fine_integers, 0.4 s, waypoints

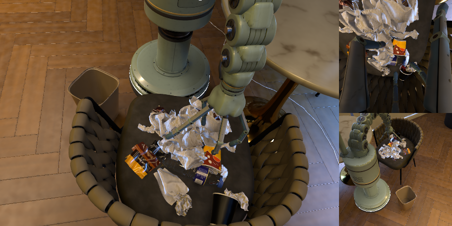R 608 -97 591, 14 -4 -99, 98 18 13, 97, tips 0 -55 191, 135 -44 169, 32 44 192, -32 44 192, -135 -44 168. Camera 889 -390 1248, -50 24 -83, 31 95 9
60765,-9681,59105,19339,23025,806,9656,0,-5502,19122,13525,-4394,16850,3186,4386,19173,-3186,4386,19173,-13535,-4398,16841

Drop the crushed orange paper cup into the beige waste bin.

64095,-6801,56007,21187,20970,1143,9636,0,-5553,19114,13862,-4490,16515,3254,4378,19175,-3253,4377,19175,-13864,-4491,16514
